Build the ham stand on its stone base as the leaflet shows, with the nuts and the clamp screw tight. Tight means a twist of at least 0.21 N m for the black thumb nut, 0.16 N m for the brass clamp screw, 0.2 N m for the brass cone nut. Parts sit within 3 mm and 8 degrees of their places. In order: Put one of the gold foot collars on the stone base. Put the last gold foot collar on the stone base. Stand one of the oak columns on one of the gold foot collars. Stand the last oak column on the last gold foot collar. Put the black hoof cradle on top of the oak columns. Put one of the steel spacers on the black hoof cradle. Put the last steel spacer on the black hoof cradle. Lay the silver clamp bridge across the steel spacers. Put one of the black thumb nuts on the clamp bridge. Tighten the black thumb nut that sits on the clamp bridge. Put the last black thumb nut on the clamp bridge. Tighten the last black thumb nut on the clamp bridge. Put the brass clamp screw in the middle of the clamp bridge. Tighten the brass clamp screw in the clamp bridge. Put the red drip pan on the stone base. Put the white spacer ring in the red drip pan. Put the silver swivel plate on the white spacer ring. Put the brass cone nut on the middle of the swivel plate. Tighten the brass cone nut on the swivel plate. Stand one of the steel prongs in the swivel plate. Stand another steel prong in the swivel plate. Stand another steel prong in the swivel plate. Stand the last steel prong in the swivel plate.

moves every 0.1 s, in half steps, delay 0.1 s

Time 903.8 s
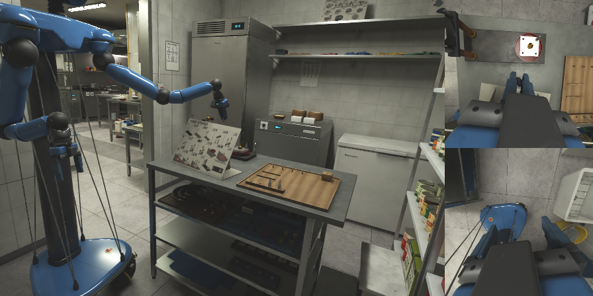C515 R341608506514599495472499404094e260566538 L507562661528591530576498434013e414529635

B494526488
B493530486
B493535484
B492539482
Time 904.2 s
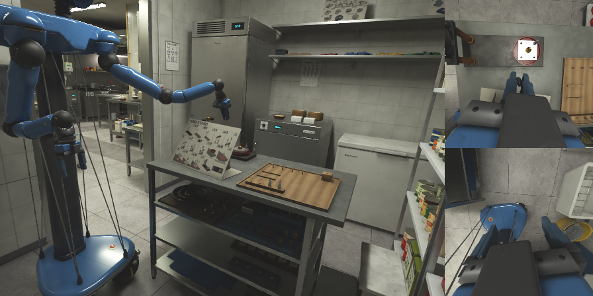C515 R340607517514599494468499405094e260566550 L511562666529591528573498432013e417529642

B492541480
B491544479
B491547479
B490549478
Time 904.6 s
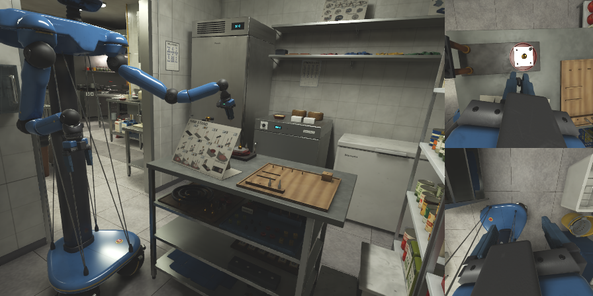C515 R340607532513599494463499407094e262566571 L519562671530591527569498428013e424529653

B490550477
B490550476
B490550476
B490549477
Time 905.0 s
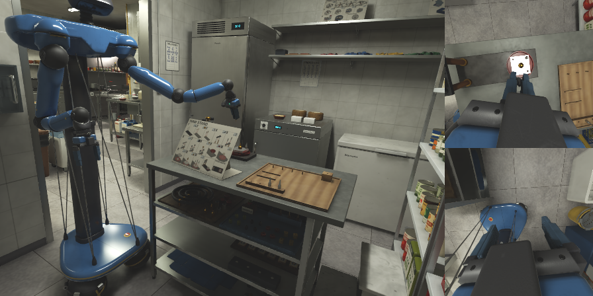C515 R340607552513599493456499410094e265566595 L529562678532591524564498423013e433529666

B490547479
B491545479
B492542480
B492539482
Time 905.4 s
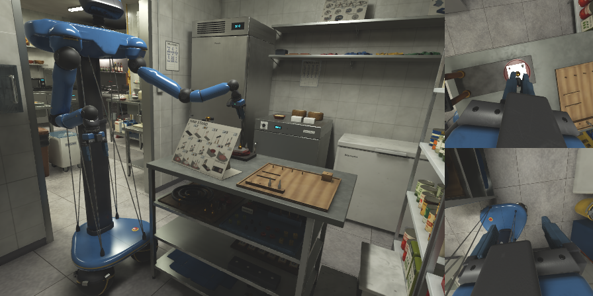C515 R342607570512599492450499413094e270566619 L539562683534591522558498419013e442529678

B492535484
B493531485
B495527487
B496522490
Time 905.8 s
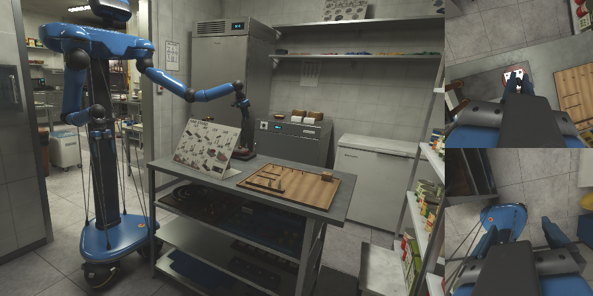C515 R344607584512599491446499416094e274566636 L546562686535592520554498416013e449529686

B496516492
B497511495
B499506497
hold
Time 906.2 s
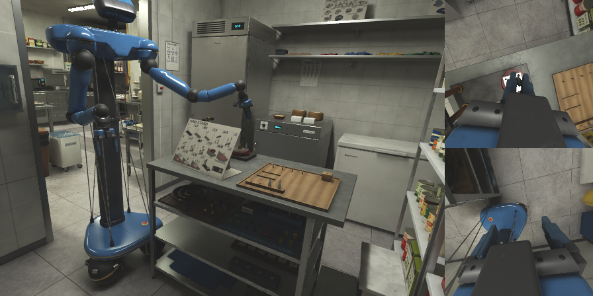C515 R345607591511599491444499417094e277566644 L550563688535592519552498414013e453529690

hold
hold
hold
hold
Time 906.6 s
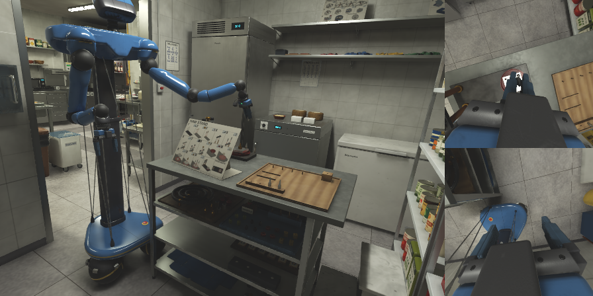C515 R345607590512599491444499417094e277566645 L550562687536591519552498414013e453529690

hold
hold
hold
hold
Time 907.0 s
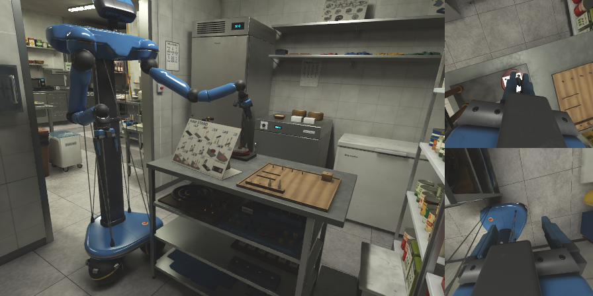C515 R345607591512599491444499417094e277566645 L550562687535591519552498414013e453529690

hold
hold
L500498498
hold
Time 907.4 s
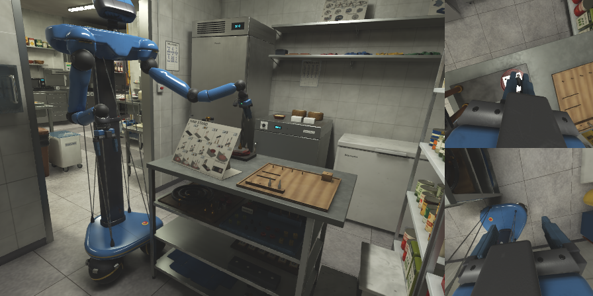C515 R345607591512599491444499417094e277566645 L550562687535591519552498414013e453529690

hold
L498500500
hold
L498504502
L492524504500502500500
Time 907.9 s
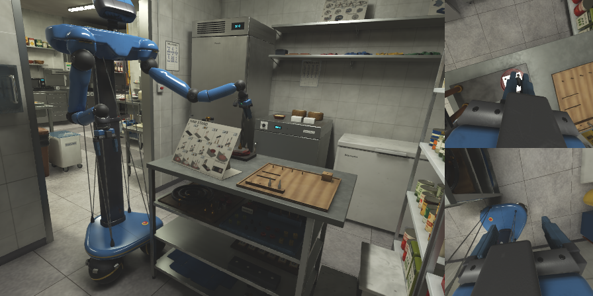C515 R345607591512599491444499417094e277566645 L550562687536591519552498414013e453529690

L484548504
L478572506502504500500
L474586508502506500500
L470594509502506500500
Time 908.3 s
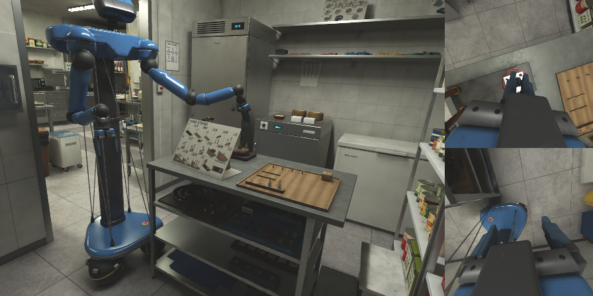C515 R345607591512599491444499417094e277566645 L547572688536591519550499413013e449535691

L470594509500506500500
L472590507500506500500
L474584506500506500500
L480572506
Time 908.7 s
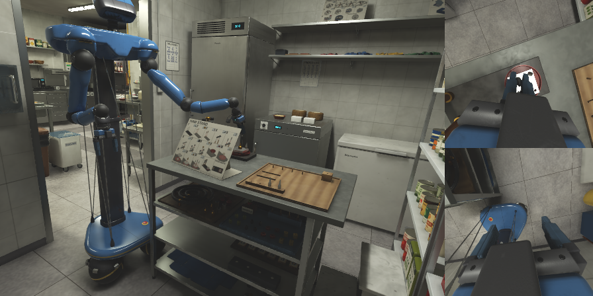C515 R345607591512599491444499417094e277566645 L541593690536591518546499411013e441546693

L484556504500502500500
L490540502
L496526500
L498512500
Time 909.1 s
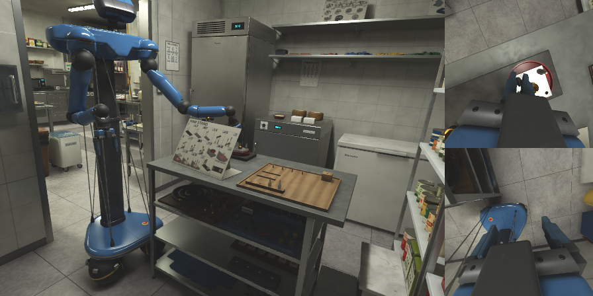C515 R345607591512599491444499417094e277566645 L537606691537591518544500410013e437550694

hold
hold
hold
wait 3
L496504498
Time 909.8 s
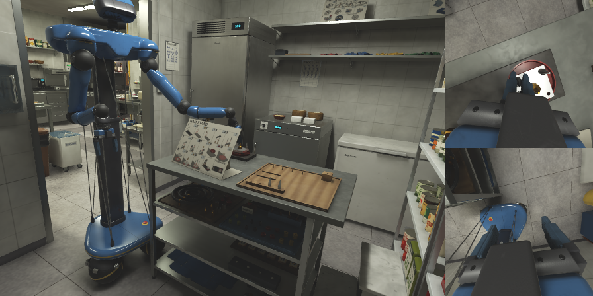C515 R345607591512599491444499417094e277566645 L537608691537591518544499410013e437550694

L492508496502500502500
L492510496
L496508498
L500508500
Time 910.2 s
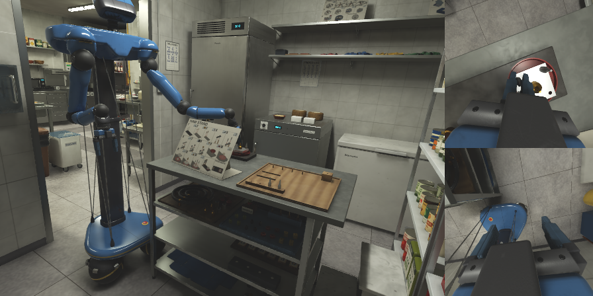C515 R345607591512599491444499417094e277566645 L536610690536592518544501410013e436551693

L500506502
L500506502
L500508500
hold
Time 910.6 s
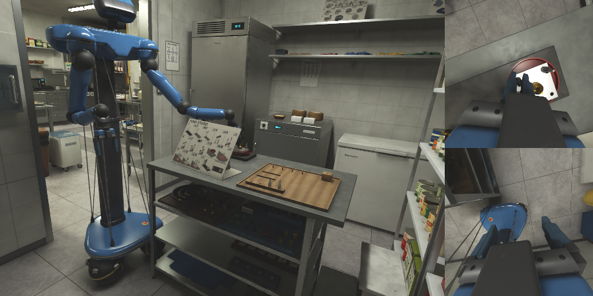C515 R345607591512599491444499417094e277566645 L536611690536592518544501410013e437551693

L500500500
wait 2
L498506500
L498512500
L500508500
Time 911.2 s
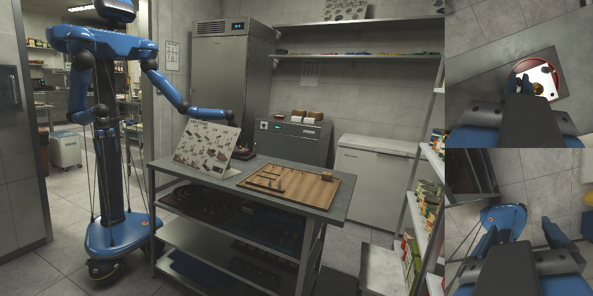C515 R345607591512599491444499417094e277566645 L536612690536592518544501410013e437550693

hold
L500500500
hold
L500500500500500500511
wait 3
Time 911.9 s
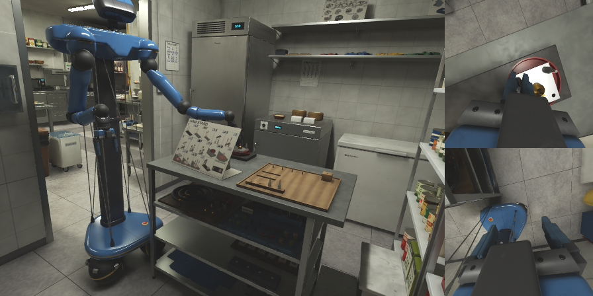C515 R345607591512599491444499417094e277566645 L536613690536592518544501410013e437550693

hold
hold
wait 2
L500472500
L500442500
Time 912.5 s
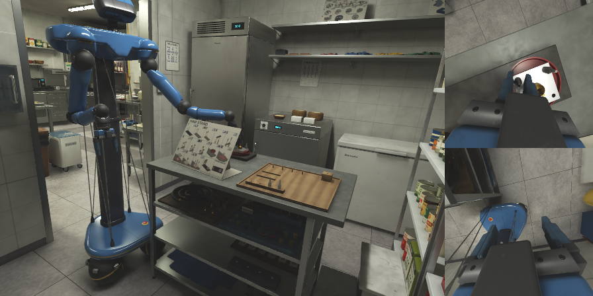C515 R345607591512599491444499417094e277566645 L536613690536592518544501410024e437550693

L502424500
L504414500
L514406498500498500500
L524402496498496500500
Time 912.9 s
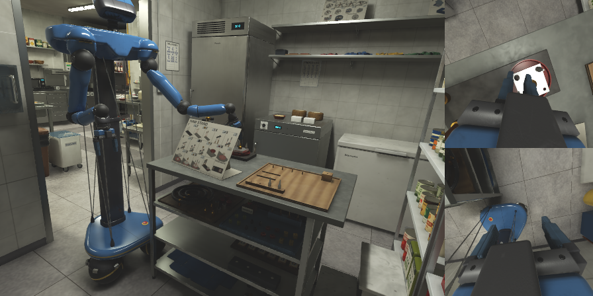C515 R345607591512599491444499417094e277566645 L537598690536591518544501410024e437550693

L530402495498496500500
L530406497500496500500
L524422496500496500500
L516442496498496500500
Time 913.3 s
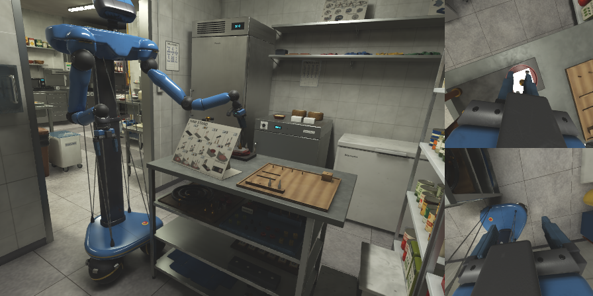C515 R345607591512599491444499417094e277566645 L542577689536592518547500412024e445542692

L508468498
hold
hold
hold
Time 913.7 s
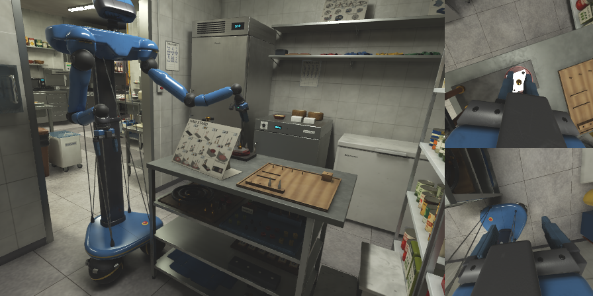C515 R345607591512599491444499417094e277566645 L545569689535592518548499412024e448537691

hold
hold
B501495502
B503487506
B506477510
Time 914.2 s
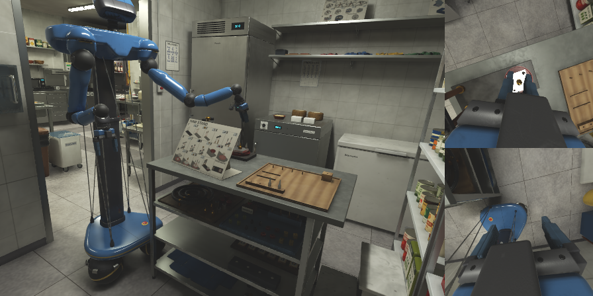C515 R345607590511599491444499417094e277566644 L544569689535592518549499413024e448537691

B509468514
B511459518
B513453521
B515447524
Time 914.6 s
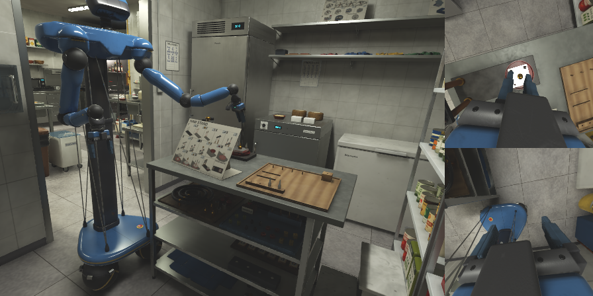C515 R343607576512599491448499415094e273566629 L537569684534592520553499415024e442537683

B516442527
B517438529
B518437529
B518435529
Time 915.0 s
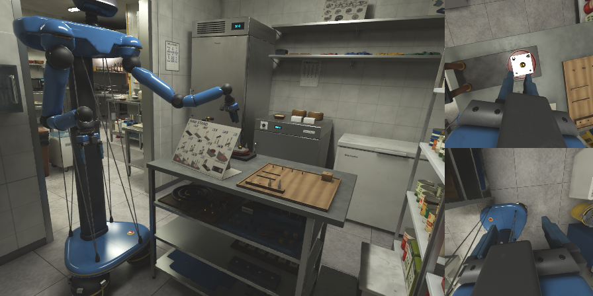C515 R340607553513599492455499411094e267566601 L525569677533592523560499420024e431537669

B518435529
B518437529
B517441527
B515445525
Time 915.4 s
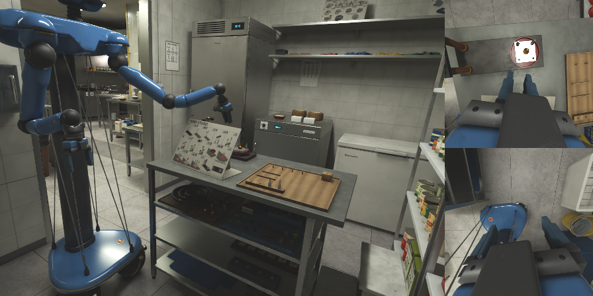C515 R340607527513599494463499407094e263566568 L513568667531592526566499425024e420537650

B513450523
B511457520
B509465516
B507473512
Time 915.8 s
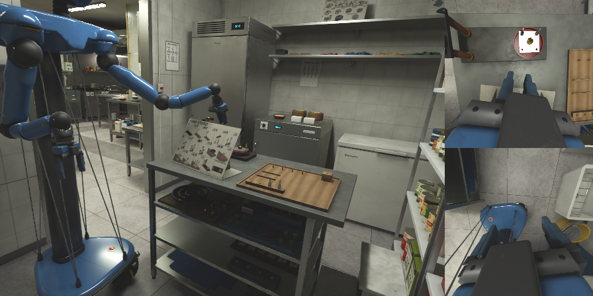C515 R342607508514599495470499405094e261566543 L505569659529592528571499430024e412537636

B505482508
B503491504
hold
B503499502
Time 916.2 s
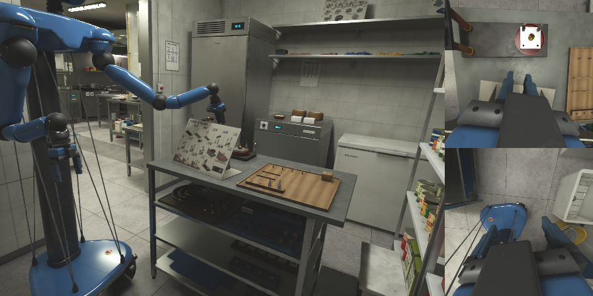C515 R342607502514599495472499404094e261566533 L502568656528592529573499431024e410537630

B507497503
B511495505
B514493506
B518491508
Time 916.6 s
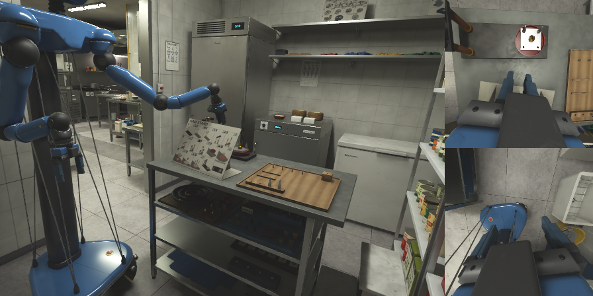C515 R346607501514599495473499404094e264566531 L504569658528592528574499432024e411537629

B521490509
B524489511
B526488512
B528487513
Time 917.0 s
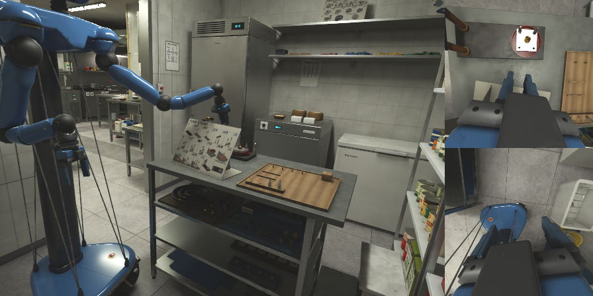C515 R356607494514599495476499403094e272566523 L509569655527592529576499435024e417537625

B530485514
B533484515
B535483516
B536483517
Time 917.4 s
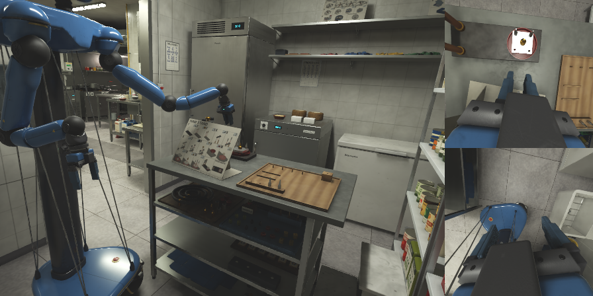C515 R370607486514599496480499402094e285566511 L516569653526592531578499438024e425537619

B538483517
B539482517
B539482518
B539482519
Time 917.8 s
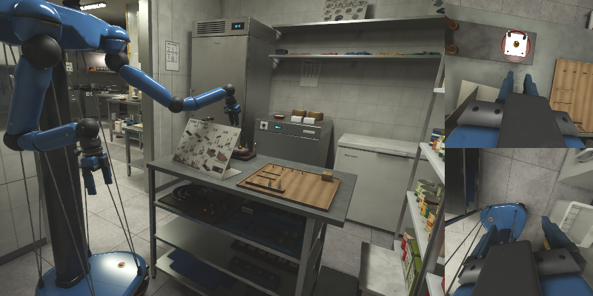C515 R388607476514599497485499401094e301566497 L525569652524592532582499442024e436537613

B540482518
B539481518
B538482518
B538482517
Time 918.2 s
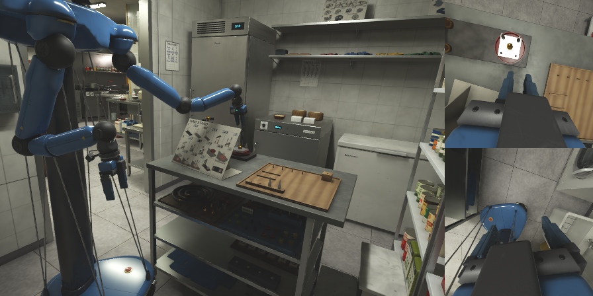C515 R407607468515599498491499400094e319566484 L534569651522592533585499447024e447537607

B537483516
B535484516
B533484516
B531485515
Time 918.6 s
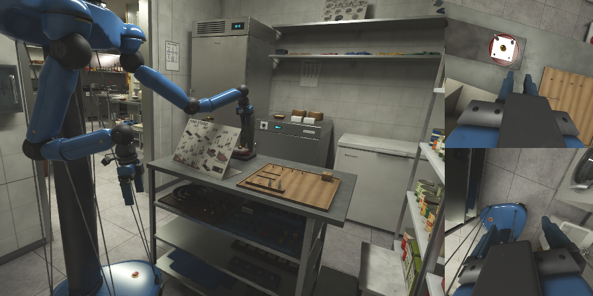C515 R425607461515599498496499400094e337566472 L542569650520592534587499451024e458537602

B529486513
B527488512
B524489511
B521490510
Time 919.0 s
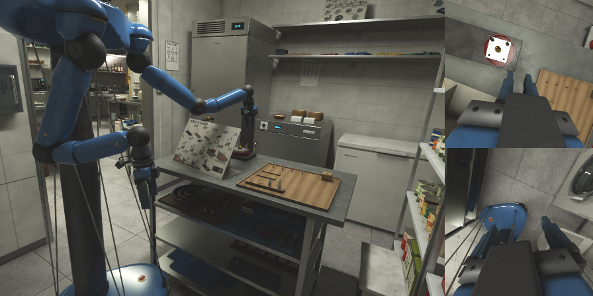C515 R439607456515599499500499400094e351566464 L549569650519592535589499455024e467537598

B517491508
B514493507
B511495505
B508496503
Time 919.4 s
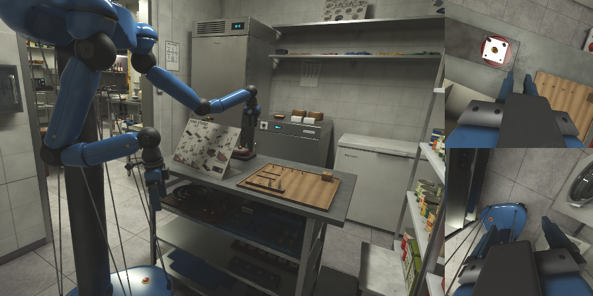C515 R448607454515599499502499400094e360566459 L553569650518592536590499457024e472537596

B505498502
hold
hold
hold
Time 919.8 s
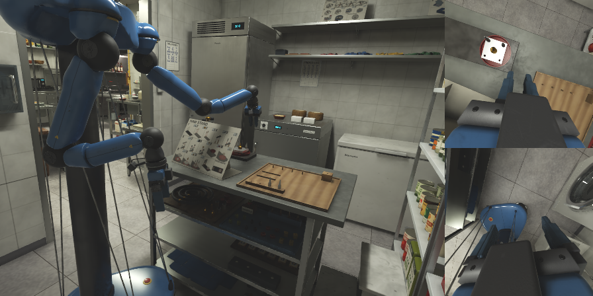C515 R450607453515599499503499400094e363566457 L554569650518592536591499457024e474537596

hold
hold
hold
hold
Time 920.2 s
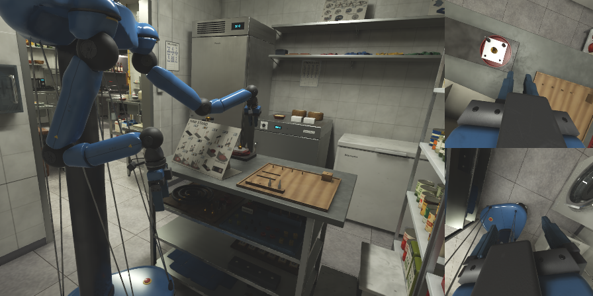C515 R450607453515599499503499400094e363566457 L553569650518592536591499457024e474537596

hold
hold
hold
hold
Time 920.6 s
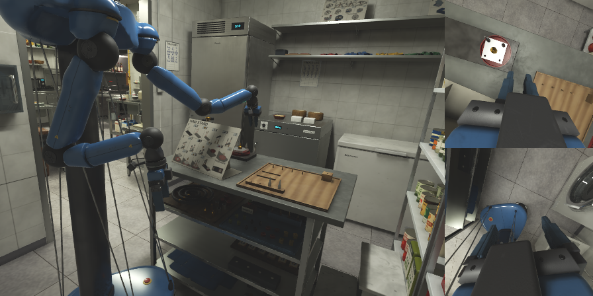C515 R450607453515599499503499400094e363566457 L553569650518592536590499457024e474537596

hold
L503500472500510500506
L507500440500520500500
L512500416500526500500
L512502400500532502500
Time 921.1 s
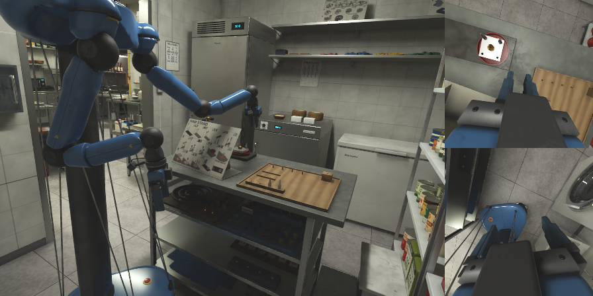C515 R450607453515599499503499400094e363566457 L554569644521592534587499451024e473540593

L512504394500534502500
L514508394500534500500
L514512396500534498500
L514516396500534500500
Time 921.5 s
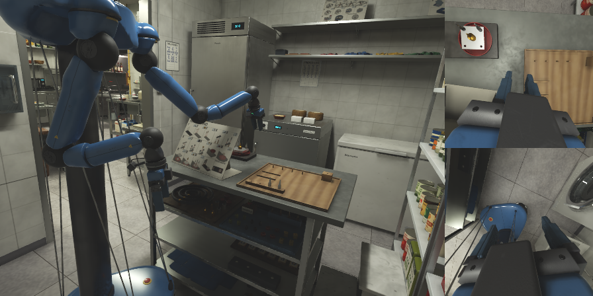C515 R450607453515599499503499400094e363566457 L557570621528592528572499431030e470547583

L512522396500534500500
L512526396500534500500
L510530398500532500500
L510534400500530500500
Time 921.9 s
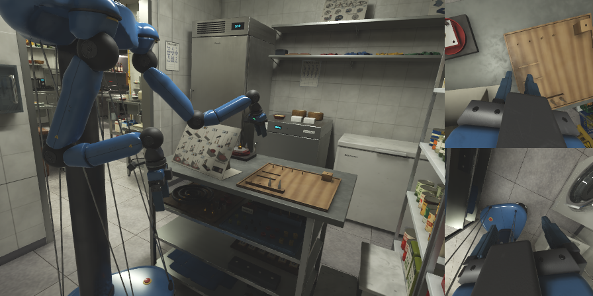C515 R450607453515599499503499400094e363566457 L560575598535591521552500414030e467552574

L508540402500530500500
L508544404500530500500
L506548406500530500500
L506550406500530502500
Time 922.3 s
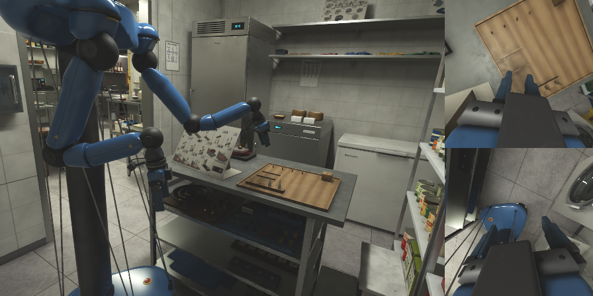C515 R450607453515599499503499400094e363566457 L562583576539591513531500405030e464556566

L506552406500528500500
L508552408498528498500
L508554412498526500500
L507552420500524500500
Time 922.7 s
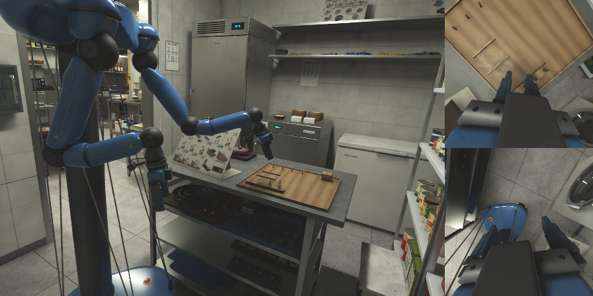C515 R450607453515599499503499400094e363566457 L563595556540592504509500400030e461557559

L505548436500520498500
L503542454500514498500
L500534474500508500500
L500524490498504500500
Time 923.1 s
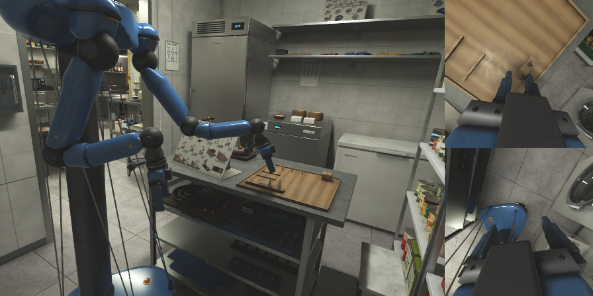C515 R450607453515599499503499400094e363566457 L564606541541591498494501400030e462557555

L500512498
hold
hold
hold
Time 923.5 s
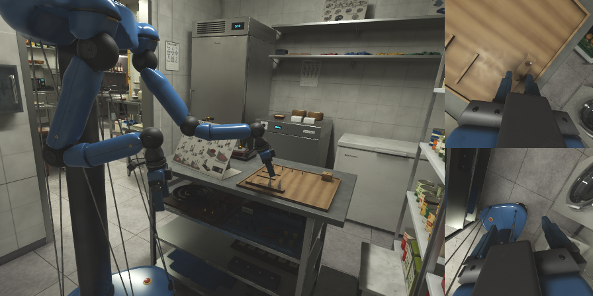C515 R450607453515599499503499400094e363566457 L564609540540591497492500400030e462557554

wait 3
L500518500
L498536500502500500500
L498542500
L500540500
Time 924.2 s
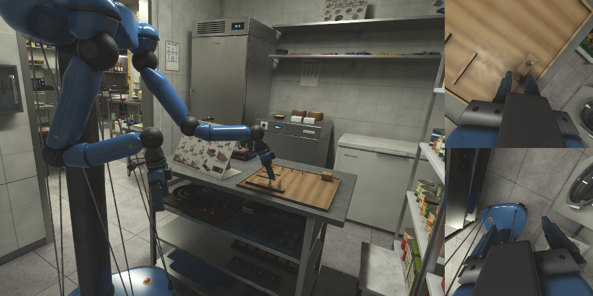C515 R450607453515599499503499400094e363566457 L564613540540591497493500400030e462557554

L500536500
L500530502
L500516500
L500504500
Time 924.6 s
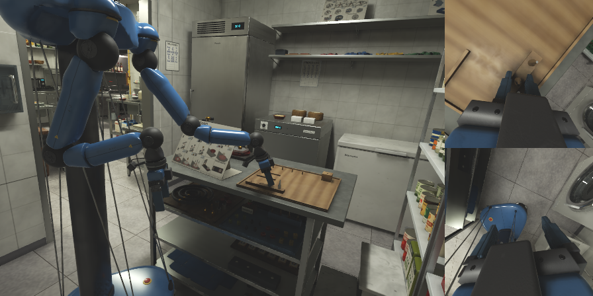C515 R450607453515599499503499400094e363566457 L564621540540591498493501400030e463556554

hold
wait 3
L498500502
hold
hold
